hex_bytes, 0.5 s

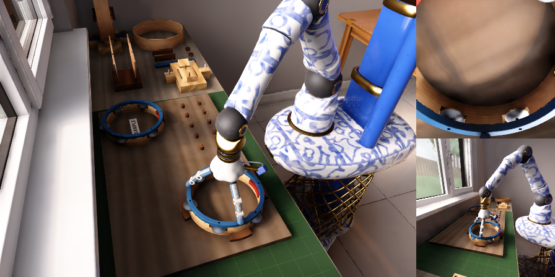R 59 696 549, 0 100 -1, -66 -1 -76, 142, tips 0 -106 131, 92 53 132, -92 53 132. Base. Camera 758, 1 67 75, 100 -1 0

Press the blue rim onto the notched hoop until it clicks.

7FF80073B80080080000B80082E81F7CE7E38258317E2830800800800
